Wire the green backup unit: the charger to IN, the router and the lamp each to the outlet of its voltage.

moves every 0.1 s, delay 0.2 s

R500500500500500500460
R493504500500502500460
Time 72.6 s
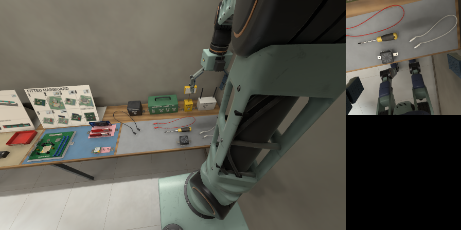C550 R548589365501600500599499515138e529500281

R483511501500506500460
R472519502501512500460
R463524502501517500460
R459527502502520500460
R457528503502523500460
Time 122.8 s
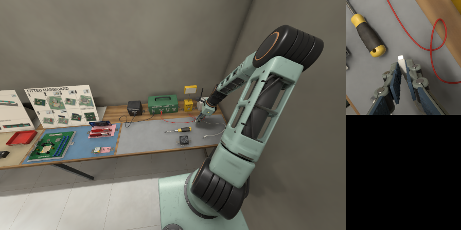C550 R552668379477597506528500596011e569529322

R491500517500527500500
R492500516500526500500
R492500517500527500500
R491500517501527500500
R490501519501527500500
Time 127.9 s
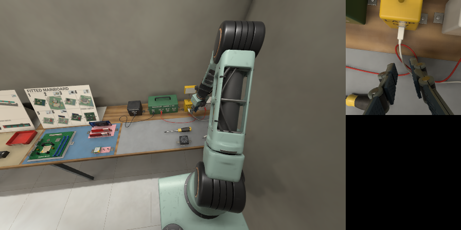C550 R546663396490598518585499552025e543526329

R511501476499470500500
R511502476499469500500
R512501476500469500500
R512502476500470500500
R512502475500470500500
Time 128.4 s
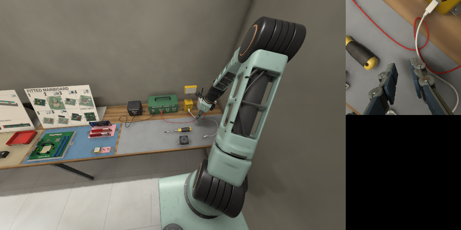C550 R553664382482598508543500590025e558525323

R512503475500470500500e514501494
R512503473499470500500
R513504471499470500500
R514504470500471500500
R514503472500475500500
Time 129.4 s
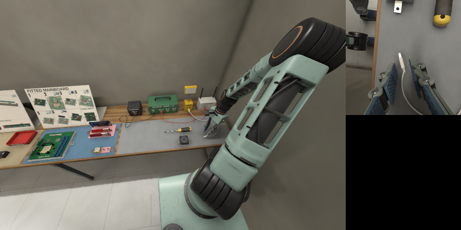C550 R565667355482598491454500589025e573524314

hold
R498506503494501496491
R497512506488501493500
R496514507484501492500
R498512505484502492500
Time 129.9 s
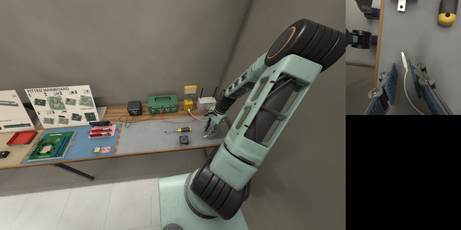C550 R565668355486598485453507588022e572525316

R499511504485502491500
R498512504486501491500
R498516503488501493500
R499518501492501496500
R500516500496500498500
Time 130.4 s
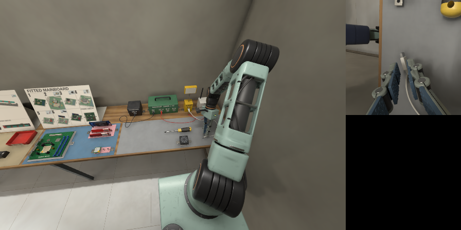C550 R564675358500591458459538583016e562538334

R500510500
R499505501
hold
hold
R499504500501499501500
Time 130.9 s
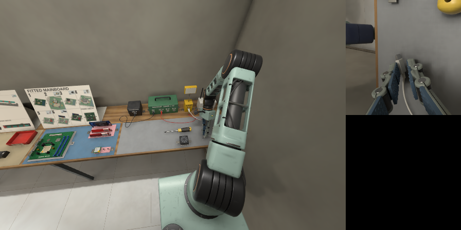C550 R564680358502588452461545580016e559547341

R500503500501498501500
R501503498
R502502495
R502502493
R502503494
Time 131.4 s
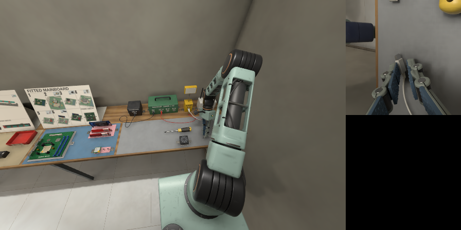C550 R564680358503588452459545580016e559546340

R502503495
R502503495502499501500
R503503495508499504500
R504504493514500508500
R504504493517500509500
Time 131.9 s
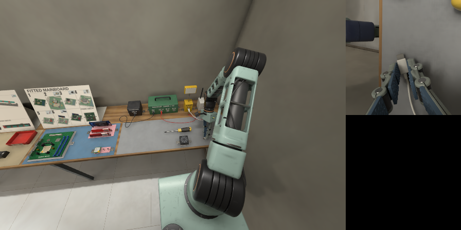C550 R566681354503589455458542580016e560545339

R504504493517500509497
R503504494517500509500
R502504495515500509500
R501503497509500506500
R500502498503500502500
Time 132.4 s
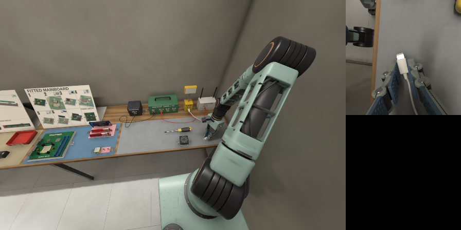C550 R567682352487598485454507588016e573535325

hold
hold
R500502499500500500492
R500502499500500500492
R500502499500500500492
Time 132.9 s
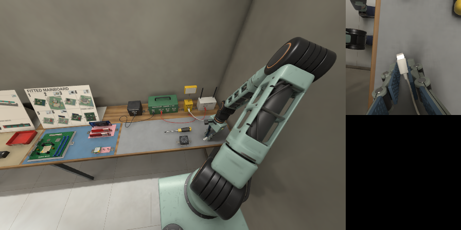C550 R567682351483598491454501589016e579534320

hold
R500500499
R500489500
R498476503500503500500
R491468510500511500500
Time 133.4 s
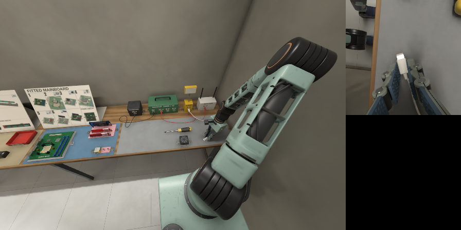C550 R567681351483598490454501589015e579534320

R483469517499519500500
R476476524499523500500
R474485526500525501500
R475492526501526501500
R476496525501526501500
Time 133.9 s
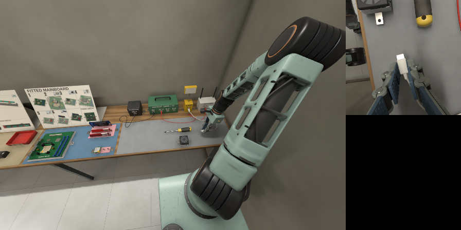C550 R559667359482598495482501598015e571524315

R476497523500525500500e477498510
R477498521500525500500e475497509
R477499520501525500500
R477499519501525501500
R476500518501526501500
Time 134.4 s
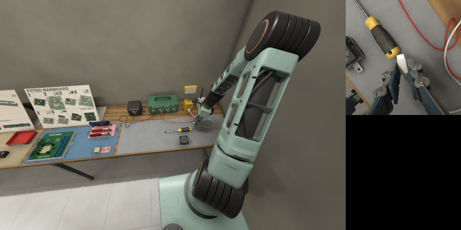C550 R546665372482598506530500595015e560522320

R476501518500526500500
R475502518500526500500
R474502518500526500500
R473503517501526500500
R471504517501526500500
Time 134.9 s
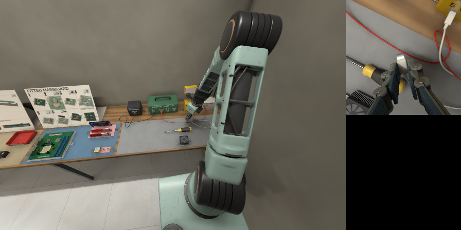C550 R533665383486598515571500570015e545522324

R470505518501526500500
R469507520501525500500
R469511521500523500500
R473513521500520500500
R480515518501514500500
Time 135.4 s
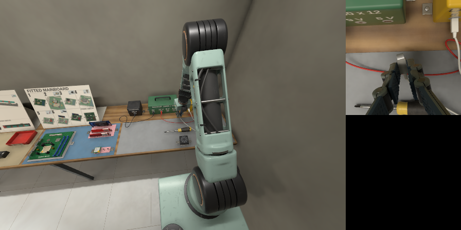C550 R519667392494598521594499533015e522526329

R488514514501508500500
R495509509
R498504505
hold
hold
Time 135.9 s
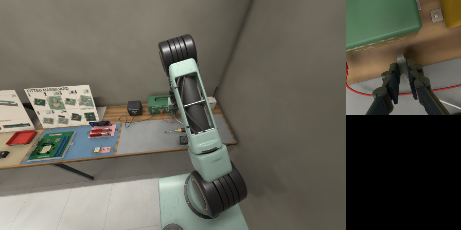C550 R509674401499598522599499511015e508535333

R500500500
hold
R500500501
R501500505501501500500
R503499509
R502499510501501501500
R500500508
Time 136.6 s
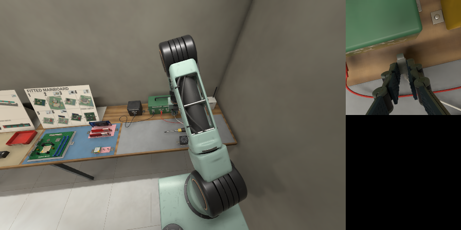C550 R509674402499597523599499511015e508536333

R499500507
R499500508
R499500510
R499500512
R499500513
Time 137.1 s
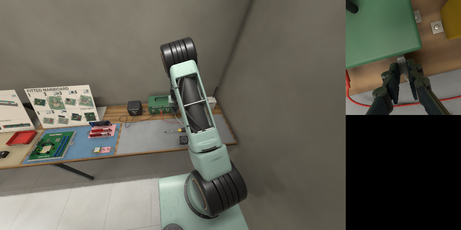C550 R510674407498597524599499510015e509538335

R499500513
R499500513
R498500515
hold
hold
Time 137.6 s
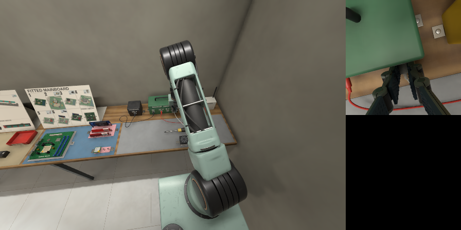C550 R509674410498598521599499511015e508540337

R499501510
R500501505
R500500501
R500500498
hold
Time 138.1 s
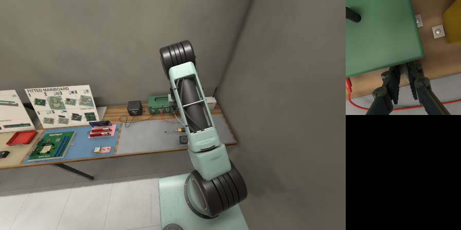C550 R509674409498597522599499511015e508539336

hold
R500500498499500500525
hold
hold
hold
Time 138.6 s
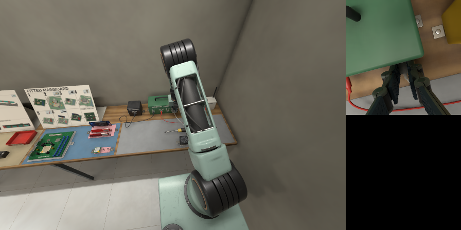C550 R510674408498597523599499510017e508538335

hold
hold
R500498500
R501490498e495493493
R501479495501500500500e495485487
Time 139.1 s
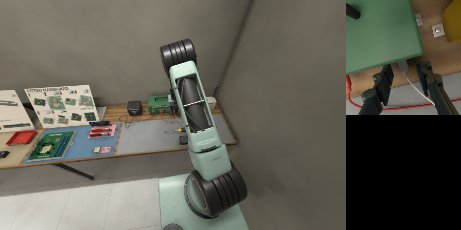C550 R509674408498597523599499510040e508538335

R501468488e498475479
R502462480e501469473
R502460475e502467468
R503462473e503468466
R503463471e504470464
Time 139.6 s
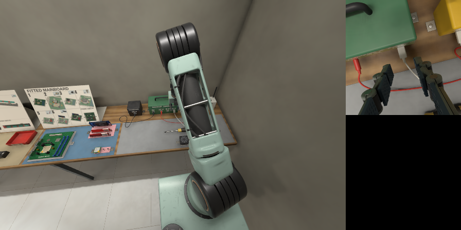C550 R510659401498597524599500510040e508528327

R503464470e505472463
R502469474e505477467
R502475480e505483473
R502484486e504490482
R501491492e502495490
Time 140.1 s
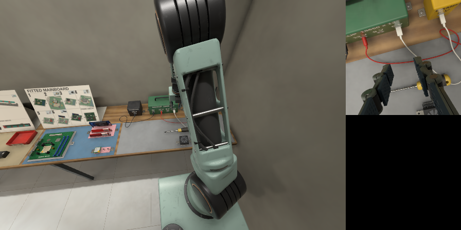C550 R511640387498597525599500510040e510513308

Re500498496
R500499500
R500500500
hold
hold
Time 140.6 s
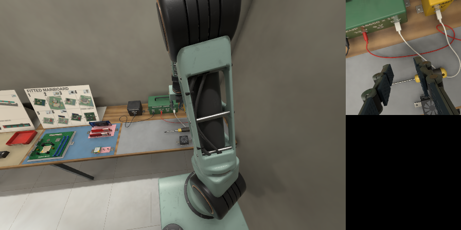C550 R512637384498597524600500510040e512509302

hold
hold
hold
hold
hold
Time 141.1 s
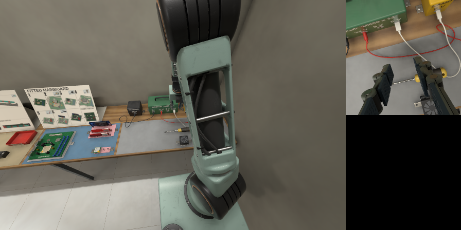C550 R512637384498597524600500510040e512509302

hold
hold
hold
hold
hold
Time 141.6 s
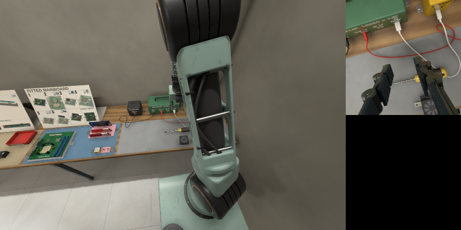C550 R512637384498597524600500510040e512509302

done
